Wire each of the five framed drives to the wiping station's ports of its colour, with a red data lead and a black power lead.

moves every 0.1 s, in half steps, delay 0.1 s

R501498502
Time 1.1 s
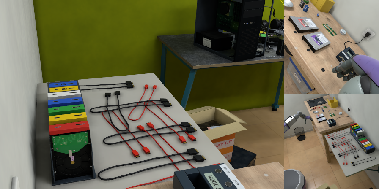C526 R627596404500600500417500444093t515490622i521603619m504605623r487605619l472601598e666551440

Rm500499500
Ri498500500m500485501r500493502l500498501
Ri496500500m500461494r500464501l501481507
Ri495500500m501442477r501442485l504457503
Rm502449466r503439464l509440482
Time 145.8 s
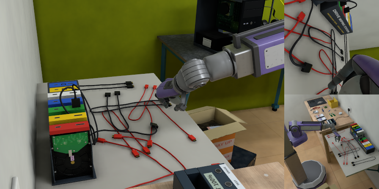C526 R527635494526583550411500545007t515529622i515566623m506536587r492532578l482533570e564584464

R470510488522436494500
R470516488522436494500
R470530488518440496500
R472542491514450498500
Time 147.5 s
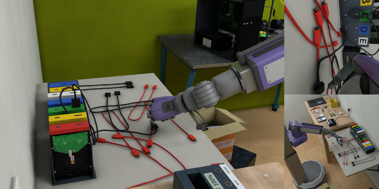C526 R518647494488569572402503480007t515529622i515566623m506536587r492532578l482533570e573598469

R500502500
R498506501
R498512501
R496516500
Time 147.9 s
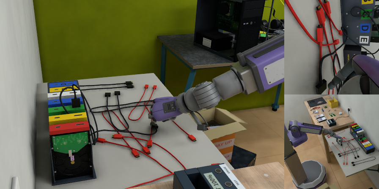C526 R518648494488568572402504480007t515529622i515566623m506537587r492532578l482533570e573599470

R490516498
R486516498
R483514497
R483510497
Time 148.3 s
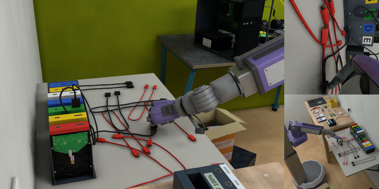C526 R517651494488568572402504481007t515529622i515566623m506537587r492532578l482533570e571602469

R488508499
R496510500
R500512500
R503514501i500499500
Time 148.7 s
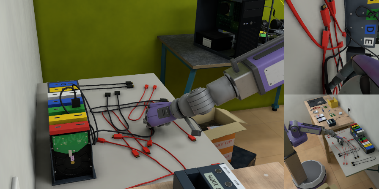C526 R514653493488568572402503481008t515529622i515567623m506537587r492532578l482533570e569603469

R503514501
R501510502i500498500
R501510502
Ri501497500
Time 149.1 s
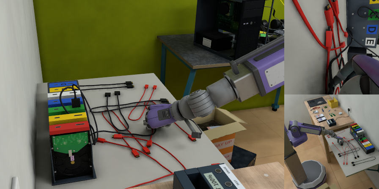C526 R514654493488568572402503480008t514529622i515568623m506537587r492532578l482533570e569605469

hold
Rt502500501i501496500
hold
Rt501502500i501495499
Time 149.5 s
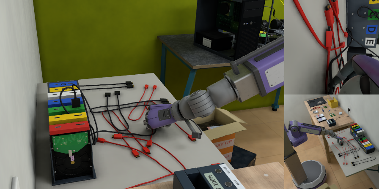C526 R515654493487568572402503481008t514529622i515568623m506537587r492532578l482533570e569605469

Rt501505500i501494499
hold
Rt501505500i500496500
Rt502503499i501497500m500500499r500499499
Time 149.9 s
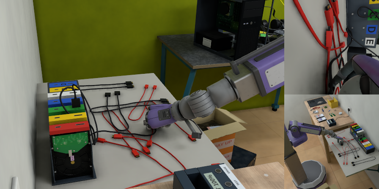C526 R515654493487568572402502481006t514531622i515568623m506537587r492532578l482533570e569605468

Rt503509497i502491499m500498496r500499496l501499498
Rt503514495i502485497l501499496
Rm500498496r500499496l502499496
Rt503514495i503483496m500498496r500499496l502500496
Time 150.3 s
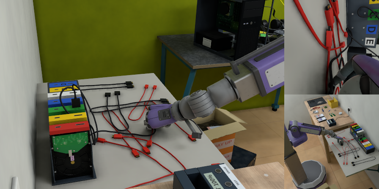C526 R515654493487568572402502480004t514533622i515568623m506535584r492531576l482532568e569605469

Rm500498496r500499496l502500496
R501504502m500499496r500499496l501499496
R500496500m500499496r500499496l501499496
R500486500m500499496r500499496l500499496
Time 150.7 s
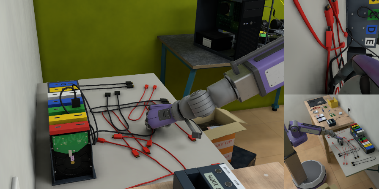C526 R515654493487568572402503480002t514534621i515568623m506533579r492530571l484531562e569605469

R500474500m500499496r500499496
R501464502t501509497i501488498m500499496r500499496l500500497
R501456502t500505499i500492499m500499496r500500496
R501462502m500500497l501501500
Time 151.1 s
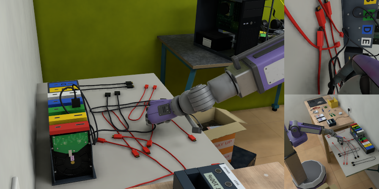C526 R514649493488568572402503480002t515533622i515568623m507532574r492528567l483530558e569601469

R500478500m500501499l501500502
Rt501508498r500501499
hold
hold
R504472494497500499500t501509497m500500501l500500502
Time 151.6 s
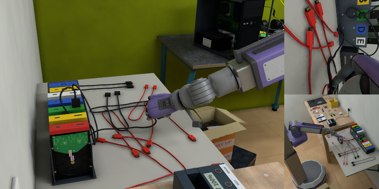C526 R514645493488568572402504481003t514531622i515566623m507533573r492529566l484531558e570597469

R505442482491500500500t501510497i501493499
R497420461478500495500m500500499r499500498l500500501
R484416448465498492500i501492499
R469416433454498491500t501512496i502490498m500500498r499500497l501501500
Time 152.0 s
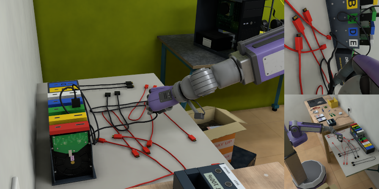C526 R515636490489573567402503481003t515532622i515566623m507533573r492529566l483530559e570588468

R458422429451498490500t501514495i502488498r500500497l501501499
R449428425448496489500t501515495i502486497m500500498
R442434423448496489500t502516494i502484496
R436440426451498490500t502518494i502482496
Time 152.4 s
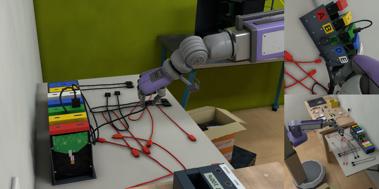C526 R507621475494591541403504478002t514533622i516567623m507533571r492529565l483531557e561570468

R432444426451498490500t502519493i502481495
R428450426454498491500
R426454427454498491500t502518493
R422460428454498491500
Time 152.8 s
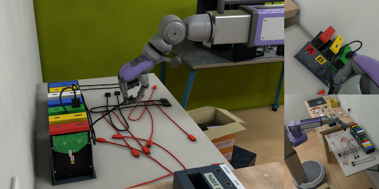C526 R496612461499599513403503475002t514533622i515566623m507533570r492529564l483531557e545559468

R419464427454498491500
R417474431456498492500
R416482434461498492500
R421494444468500493500
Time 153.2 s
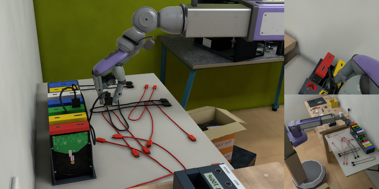C526 R479603443507598480404501473002t514533622i515566623m507533570r492529564l483531557e527555467

R431504453476500496500
R450518468486500498500
R467526482
R483520492498502501500t503513495i502487497
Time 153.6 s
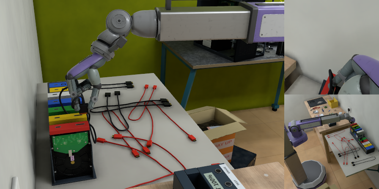C526 R466603434510593465404500472002t514533622i515566623m507533570r492529564l483531557e511558465

Rt502508497i501492499
hold
Rm500500501
Rt501509497
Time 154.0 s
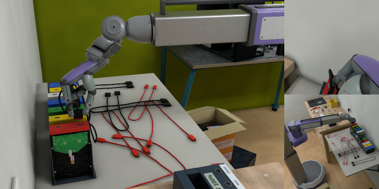C526 R463606432510593464404500473002t515533622i515567623m507533570r492529564l483531557e509560464

hold
R503500501
R504506500
R506512499501498502500
R506512499
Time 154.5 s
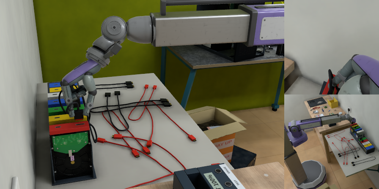C526 R463607432510593464404499473003t515532622i515567623m507533571r492529564l483531557e509561464

R504508500
R503506501
R501506502
R500504504
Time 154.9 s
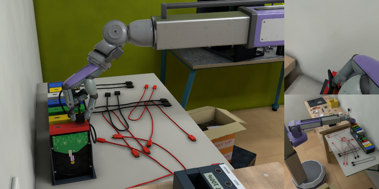C526 R464609432509593464404499472003t515532622i515567623m507533571r492529564l483531557e510563464

R499502507t500511497i501490498
R500504504t501512496i502488498
Rt501514495i502486497m500500499
Rt500516495i502484497
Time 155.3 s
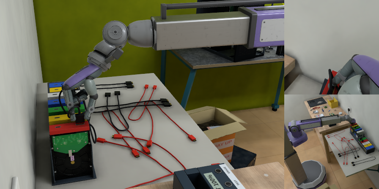C526 R464609432509593464404499472002t516533622i515567623m507533571r492529564l483531557e510563465

R501504502t500517494i502483496
Rt501519493i503481495
hold
hold
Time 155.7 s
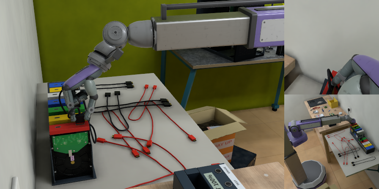C526 R464610432509593464404499472002t517533622i515566623m507533570r492529564l483531557e510564464

R498504505t502528487i504471490m500500501
R497504508500498500500t503536481i506462485
R499504507t504537480i506462484m500499500
Ri505462484m500500499
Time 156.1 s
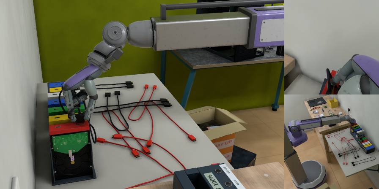C526 R464610432509593464404499471001t517533622i517566623m507533571r492529564l483531557e509564465

R502506504
R502508504
R498508501
R494510501
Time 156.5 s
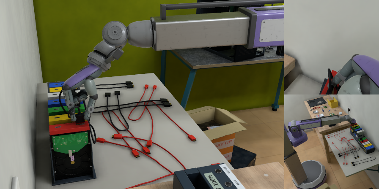C526 R464610432509593464404498471001t517534622i516566623m507533570r492529564l483531557e509564465

R494510501
R496510502
R500510504t501538479i507462483
R503512505
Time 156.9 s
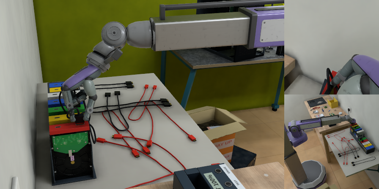C526 R463610432509593464404498471001t520533622i516565623m507533570r492529564l483531557e509564465

hold
R500512504
hold
hold
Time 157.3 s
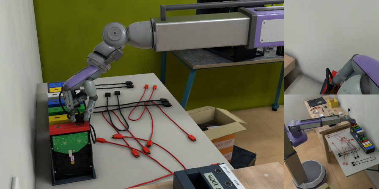C526 R463610432509593464404498471001t520534622i516565623m507533570r492529564l483531557e509564465

R500508504t500534482i506465486
R499504503t499531485i505468489
R501500502t499529486i505471490
R501498502t499528488i504472491
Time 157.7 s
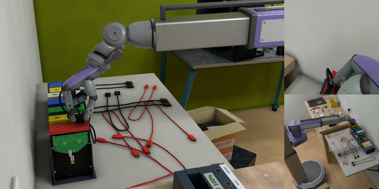C526 R463610432509593464404498471001t520533622i516566623m507533570r492529564l483531557e509564465

R501494502t500527488
R501492502i505473492
Rt500523490i502477493
Rt500516495i495485496r500500498l501500500
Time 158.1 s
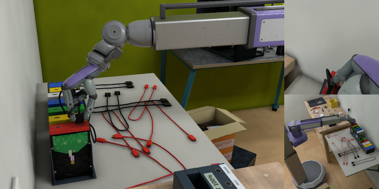C526 R463609432510593464404499471001t517533622i519566623m507533570r492529564l483531557e509563465

Rt504512497i489491498
Rt506512497i497488497
hold
hold
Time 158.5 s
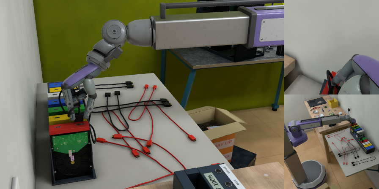C526 R463609432510593464404499471002t512533622i516567623m507533570r492529564l483531556e509563465

hold
R503496501
hold
hold
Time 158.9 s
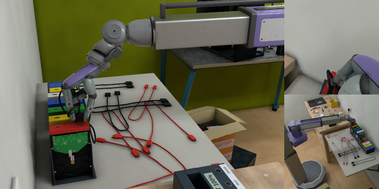C526 R463609432510593464404499471002t514533623i516567623m507533570r492529564l483531556e509563465

hold
R501498502489502496500
R501498502481504491500
R502498504473506490500
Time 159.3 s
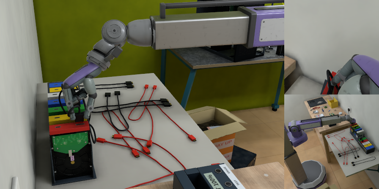C526 R464609432511591460404499472002t514533623i516567623m507533570r492529564l483531556e509563465

R504498503475506490500
R503500501483504492500
R502504499
R503506501
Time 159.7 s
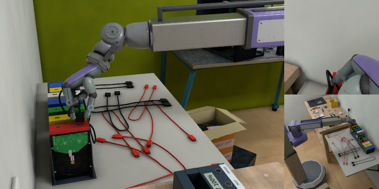C526 R464608432514584448403501475002t514533623i516567623m507533570r492529564l483531556e508566470

R503506501501500502500
R502504504511500504500
R500502504520500506500t502515495i501484497
R501500502525500506500t501518493i501482496
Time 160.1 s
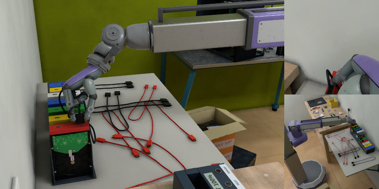C526 R464609432513585449403501475002t515533623i516567623m507533570r492529564l483531556e508567470

R502502499525500506500t501520492i502479495
R503504496518500505500t501522491i503478494
Rt502524490i504475493
Rt502525489i504474492l500500501
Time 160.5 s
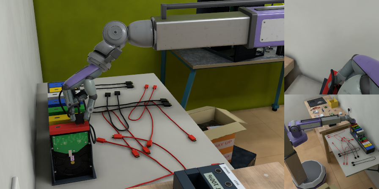C526 R464610432510592463403500475001t516534622i515567623m507533570r492529564l483531556e510563464

hold
hold
hold
R502502504502494499500t502528487i505470491
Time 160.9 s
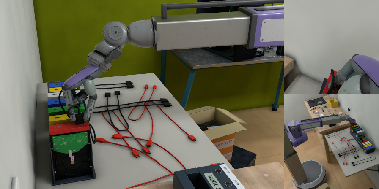C526 R464610432510592463403500475001t517534622i515567623m507533570r492529564l483531557e510563464

R502502504500490500500t503534482i507463486
R502502504500486500500t503535481i507462485
R503502505500488500500i507462485
R503502505502490499500
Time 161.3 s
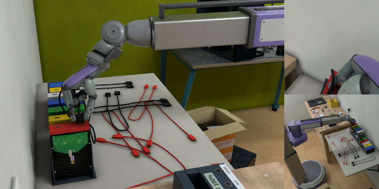C526 R464610432512592464405500469000t517534622i515567623m507533570r492529564l483531557e509563465

R505504506502494499500
R504504505502496499500
R504506503
R501506502
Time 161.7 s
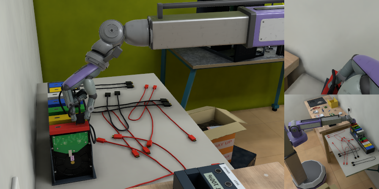C526 R464610432513593465406500465000t517534622i515567623m507533570r492529564l483531557e507563466

R498506501502498499500
hold
R499508503
R502508504500498500500
